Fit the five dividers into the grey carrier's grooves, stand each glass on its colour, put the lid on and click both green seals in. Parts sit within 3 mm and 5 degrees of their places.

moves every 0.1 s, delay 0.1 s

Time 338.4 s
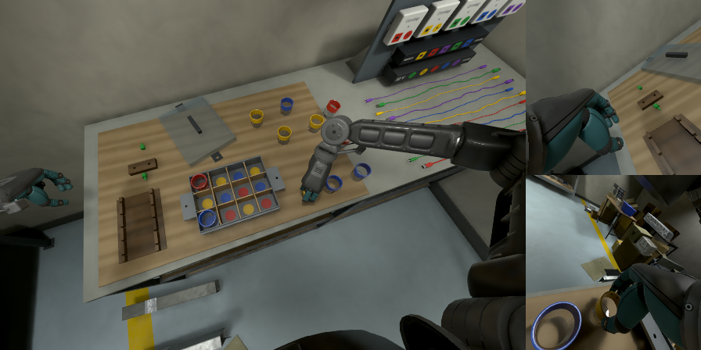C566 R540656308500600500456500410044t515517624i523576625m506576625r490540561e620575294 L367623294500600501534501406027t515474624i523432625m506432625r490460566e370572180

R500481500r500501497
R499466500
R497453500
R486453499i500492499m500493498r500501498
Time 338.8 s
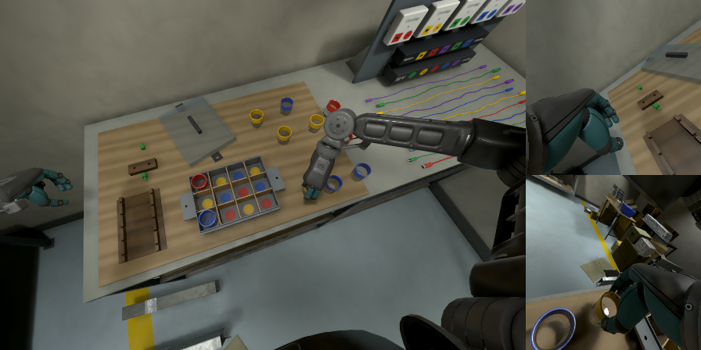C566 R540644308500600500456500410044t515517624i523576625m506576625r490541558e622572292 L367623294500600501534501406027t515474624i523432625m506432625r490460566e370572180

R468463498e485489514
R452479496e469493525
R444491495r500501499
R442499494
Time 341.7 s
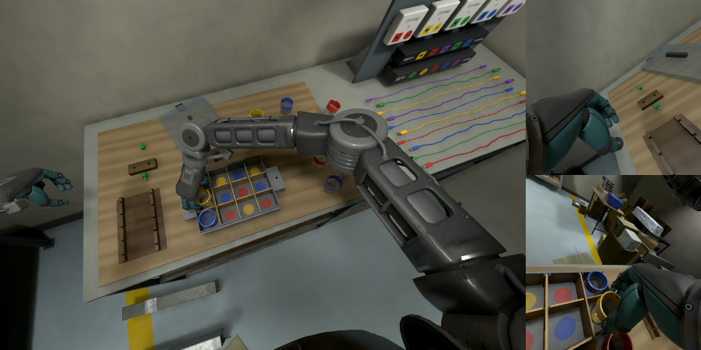C566 R451651301499600500456500410044t515517624i524576625m506576625r490543556e543582308 L367623294500600501534501406027t515474624i523432625m506432625r490460566e370572180

R500510500t500504500i500498500m500498500
R500504500t500499500i500501500m500501500
Rt500497500i500503500m500503500
Rt500496500i500505500m500505500
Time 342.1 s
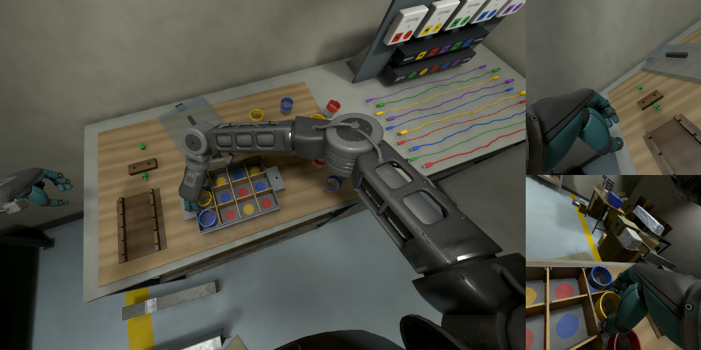C566 R451655301499600500456500410048t515515624i524577625m506578625r490543556e542584307 L367623294500600501534501406027t515474624i523432625m506432625r490460566e370572180

Rt500495500i500506500m500505500r500498504
Rt500497500i500504500r500497506
Rr500498507
Rt500506500i499495500m500495500r500499507
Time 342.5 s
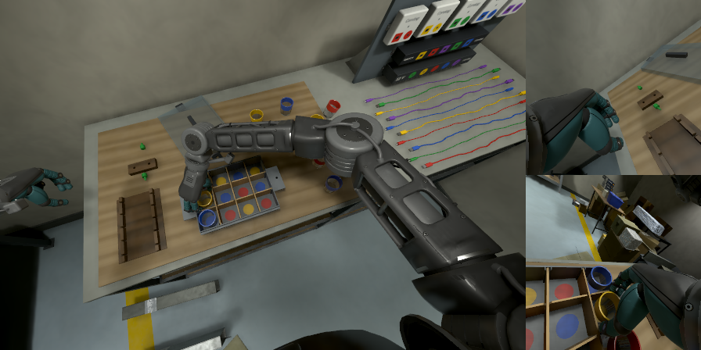C566 R451654301499600500456500410057t515511624i524583625m506583625r490540562e543584307 L367623294500600501534501406027t515474624i523432625m506432625r490460566e370572180

R501500500
R502500500i500495500m500495500
R501500500500500499500t500504500i500495500m500495500
Rt500499500i500495500m500499500
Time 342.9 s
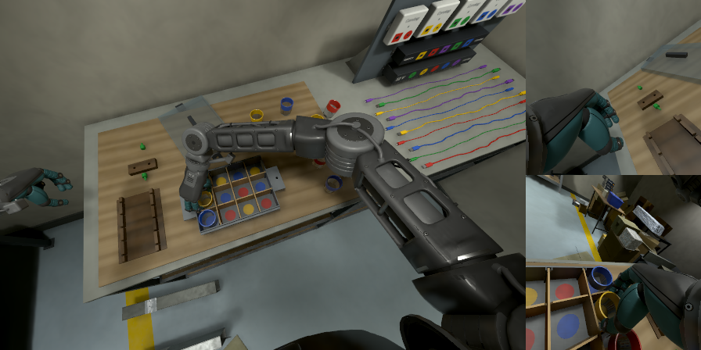C566 R452654301500600500456500410047t515515624i524577625m506577626r490540566e543584307 L367623294500600501534501406027t515474624i523432625m506432625r490460566e370572180

R500500500t500503500i500499500m500499500
Rt501510499i500498500m500497499r500501498
Rt501516498i499496499m500494498r500500497
R499497499i499494499m500493498r500500497
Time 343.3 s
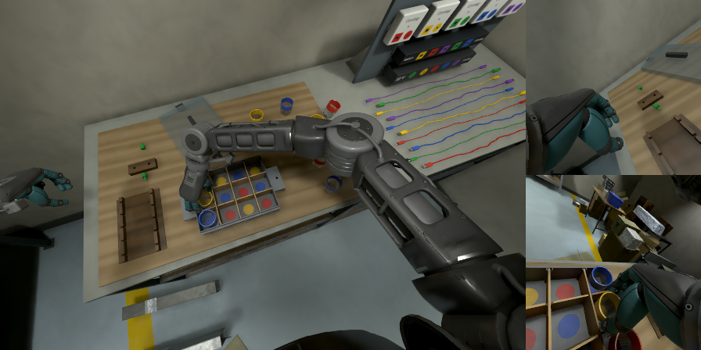C566 R452654301500600500456500410046t515516624i524577626m506577625r490540565e543584307 L367623294500600501534501406027t515474624i523432625m506432625r490460566e370572180

R497495499t501515498i499491499m500491498r500500497
R497495499r500500497
Ri499492499r500500497
R500499500m500493499r500500497
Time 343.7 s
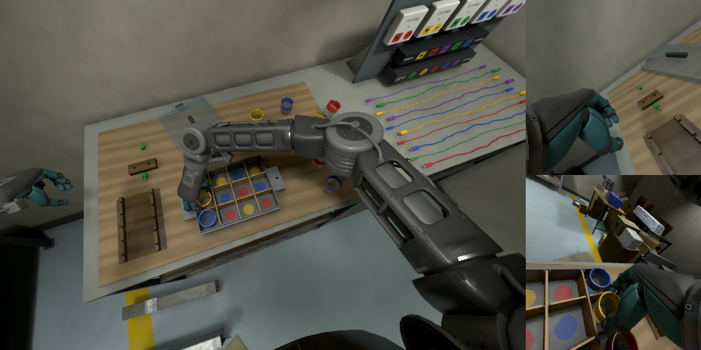C566 R451653300500600500456500410044t515516625i524576626m506576625r490540561e542583307 L367623294500600501534501406027t515474624i523432625m506432625r490460566e370572180

hold
Rm500493498r500501497
hold
hold
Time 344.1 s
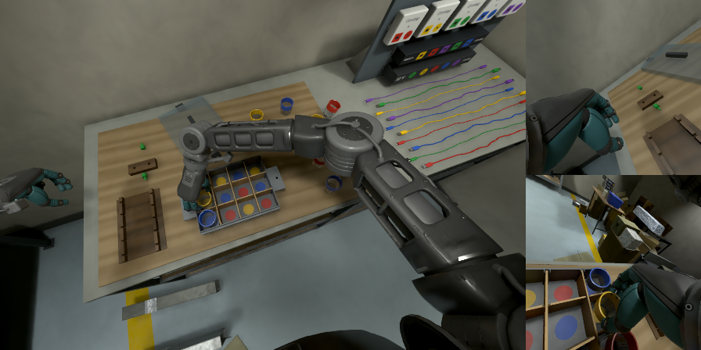C566 R451653300500600500456500410044t515516625i524576626m506576625r490541557e542583307 L367623294500600501534501406027t515474624i523432625m506432625r490460566e370572180

R499501500499500501500r500501499
R499503500t500512498i500495499m500495499
R499503500t500504500i500498500m500498500
R499502500t500499500i500501500m500501500r500499501
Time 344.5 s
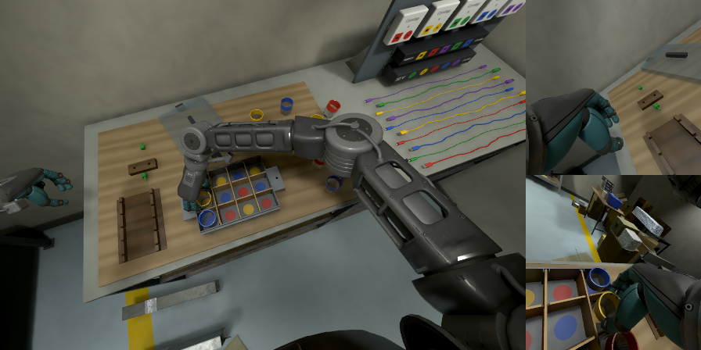C566 R451654300499600500456499410045t515516625i524576625m506576625r490542556e542584307 L367623294500600501534501406027t515474624i523432625m506432625r490460566e370572180

Rt500497500i500503500m500503500
Rt500495500i500505500m500505500
Rt500495500i500506500m500506500r500499504
Rt500497500i500504500m500504500r500499506
